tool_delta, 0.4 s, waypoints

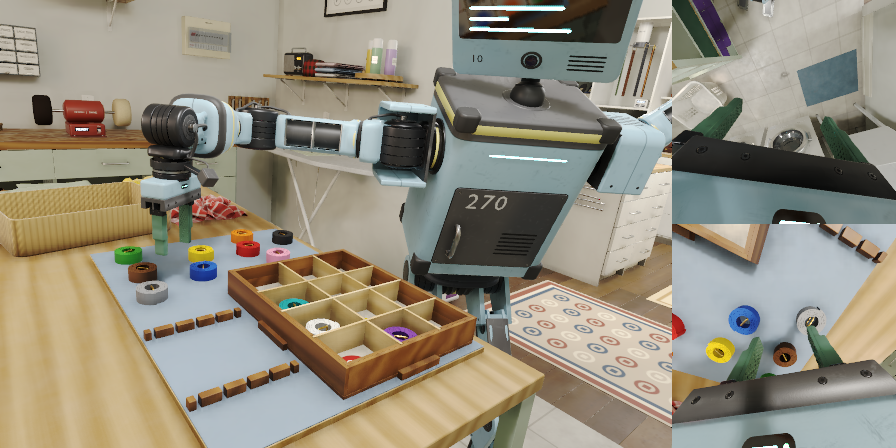R -272 293 781, 0 100 0, -26 0 -97, 62. L 779 55 720, 0 100 0, 100 0 8, 110. Base. Camera 1278, 2 29 96, 100 -8 0

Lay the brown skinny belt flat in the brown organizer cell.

R420483530500500500500 L500501500 B500500500
